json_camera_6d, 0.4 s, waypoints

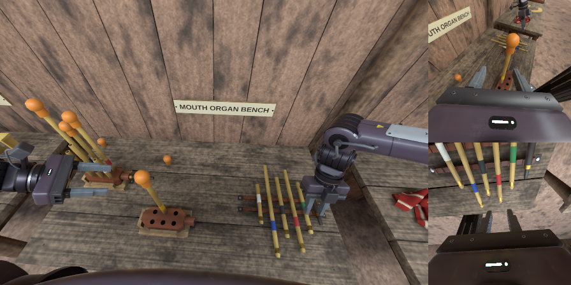R 320 218 543, -2 89 46, 100 5 -5, 33. L -293 98 452, 85 13 51, 26 72 -64, 60. Base. Camera 733, 0 -65 -76
{"right": {"position": [0.320, 0.218, 0.543], "rotation": [0.068, -0.457, 0.887, 0.997, 0.051, -0.050], "gripper": 0.033}, "left": {"position": [-0.293, 0.098, 0.452], "rotation": [0.452, -0.676, -0.582, 0.265, 0.725, -0.636], "gripper": 0.060}, "base": [0.000, 0.000, 0.000]}

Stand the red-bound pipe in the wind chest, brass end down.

{"right": {"position": [0.316, 0.217, 0.543], "rotation": [0.070, -0.457, 0.887, 0.997, 0.048, -0.053], "gripper": 0.033}, "left": {"position": [-0.298, 0.099, 0.453], "rotation": [0.450, -0.677, -0.582, 0.265, 0.724, -0.637], "gripper": 0.060}, "base": [-0.002, 0.070, 0.002]}
